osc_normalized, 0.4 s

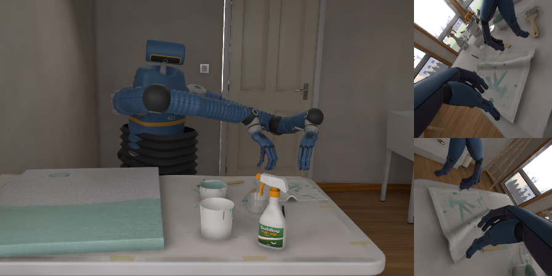R 728 31 90, 0 0 -100, 99 -17 0, 55, tips 15 6 144, 23 77 142, 6 77 142, -10 78 137. L 845 176 87, 0 0 -100, -35 94 0, 56, tips 15 -6 144, 23 -77 142, 6 -77 142, -10 -78 137. Camera 1716 -1379 567, -68 71 -21, 72 69 2

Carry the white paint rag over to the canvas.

[0.009, -0.018, -0.331, -0.001, -0.001, 0.014, 0.05, 0.000, 0.000, 0.000, 0.000, 0.000, 0.000, 0.000, 0.000, 0.000, 0.000, 0.000, 0.000, 0.009, -0.010, -0.327, -0.001, 0.001, 0.015, 0.04, 0.000, 0.000, 0.000, 0.000, 0.000, 0.000, 0.000, 0.000, 0.000, 0.000, 0.000, 0.000]
